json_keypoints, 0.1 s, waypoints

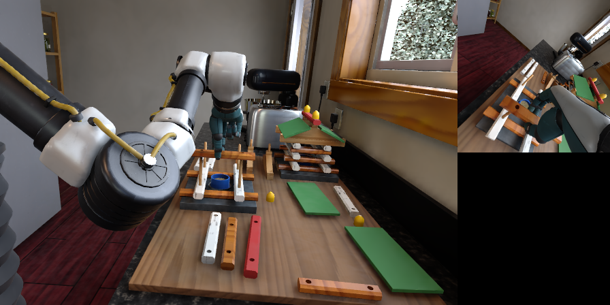R 481 -367 158, 3 0 -100, 92 39 2, 18, tips 15 28 124, 23 61 125, 7 61 125, -10 43 56, -21 39 53. Base. Camera -171 -662 366, 89 36 -28, 40 -92 6
{"arm": {"points": [477.8, -366.4, 278.2, 463.2, -374.3, 157.8, 498.6, -359.1, 158.7], "thumb": [15.3, 27.8, 124.1], "index": [23.3, 61.3, 125.1], "middle": [6.8, 61.3, 125.2], "ring": [-10.0, 43.4, 56.1], "little": [-20.9, 38.9, 53.3]}, "base": [0.0, 0.0, 0.000]}

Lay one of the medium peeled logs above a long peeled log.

{"arm": {"points": [477.3, -366.9, 272.1, 469.3, -372.0, 151.9, 491.5, -362.4, 152.4], "thumb": [17.2, 50.9, 117.1], "index": [21.6, 50.1, 121.3], "middle": [6.0, 50.3, 120.7], "ring": [-10.1, 43.5, 55.7], "little": [-20.4, 38.9, 53.7]}, "base": [0.0, -0.3, 0.001]}
